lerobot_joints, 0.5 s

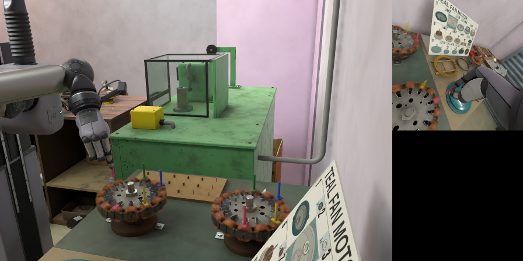R joints 168 81 23 119 63 91 -79, 450 -378 182, 19 6 -98, 38 -92 2, 0, tips 12 31 104, 14 45 106, 5 37 61, -8 34 54. Torso joints 707. Base. Camera 712 -982 449, -13 94 -31, 99 13 -3
{"j1.pos": 167.8, "j2.pos": 81.2, "j3.pos": 23.4, "j4.pos": 119.2, "j5.pos": 63.3, "j6.pos": 91.1, "j7.pos": -78.7, "grip.pos": 0, "thumb_x.pos": 12.4, "thumb_y.pos": 30.9, "thumb_z.pos": 104.3, "index_x.pos": 13.6, "index_y.pos": 45.4, "index_z.pos": 105.9, "middle_x.pos": 5.3, "middle_y.pos": 36.9, "middle_z.pos": 61.4, "ring_x.pos": -8.4, "ring_y.pos": 33.7, "ring_z.pos": 54.2, "t1.pos": 706.6, "forward.pos": 0.0, "left.pos": 0.0, "turn_left.pos": 0.0}

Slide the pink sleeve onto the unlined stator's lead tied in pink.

{"j1.pos": 164.5, "j2.pos": 83.6, "j3.pos": 25.2, "j4.pos": 120.0, "j5.pos": 60.4, "j6.pos": 91.4, "j7.pos": -78.5, "grip.pos": 0, "thumb_x.pos": 12.6, "thumb_y.pos": 32.8, "thumb_z.pos": 103.8, "index_x.pos": 14.1, "index_y.pos": 43.2, "index_z.pos": 105.4, "middle_x.pos": 5.3, "middle_y.pos": 36.9, "middle_z.pos": 61.3, "ring_x.pos": -8.4, "ring_y.pos": 33.8, "ring_z.pos": 54.4, "t1.pos": 706.7, "forward.pos": 0.0, "left.pos": 0.2, "turn_left.pos": 0.0}
